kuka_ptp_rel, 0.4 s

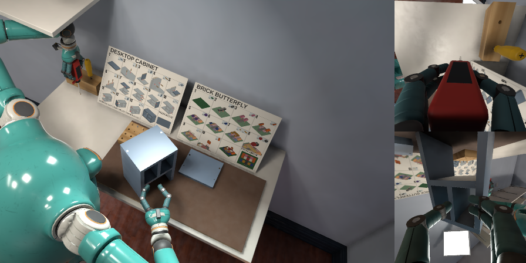R joints 53 94 -95 134 57 43 -96, 321 -163 164, 46 89 -1, -89 46 0, 30, tips 0 -24 145, 12 22 146, -12 23 146. L joints 76 116 -66 111 -69 84 42, 335 483 231, -2 -2 -100, 89 45 -2, 35, tips 0 25 144, 12 -27 146, -12 -27 146. Torso joints 469. Base. Camera 5 -581 1284, 45 39 -80, 77 -62 13

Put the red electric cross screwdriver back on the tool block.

R: PTP_REL {A1 0.04, A2 -0.05, A3 0.02, A4 -0.05, A5 0.04, A6 -0.05, A7 0.05}
R: GRIP(30.0)
L: PTP_REL {A1 -3.50, A2 4.38, A3 -3.58, A4 -10.26, A5 2.34, A6 -1.64, A7 -15.40}
L: GRIP(20.0)
